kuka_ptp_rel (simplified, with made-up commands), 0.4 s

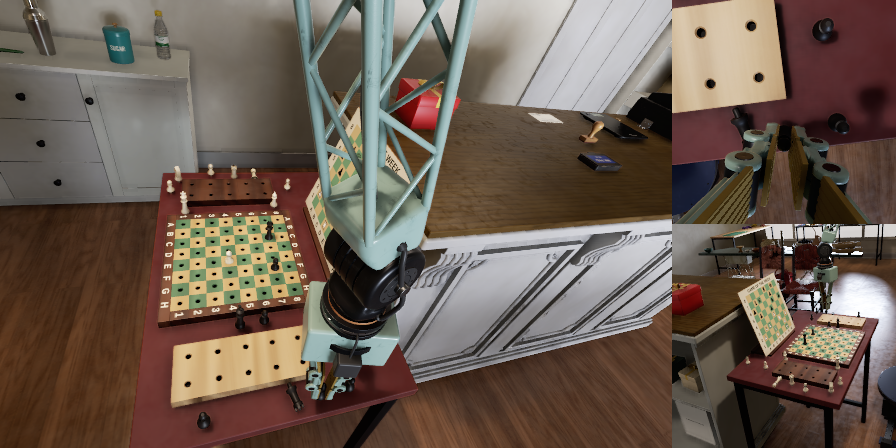R joints 71 34 128 0 18 -57, 226 -554 60, 0 0 -100, -25 -97 0, 12. Torso joints 109. Base. Camera 3 -395 662, 69 -32 -65, -27 -94 19

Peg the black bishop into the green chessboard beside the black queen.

PTP_REL {A1 -3.79, A2 -4.81, A3 -3.04, A4 -0.16, A5 7.91, A6 3.95}
GRIP(7.9)
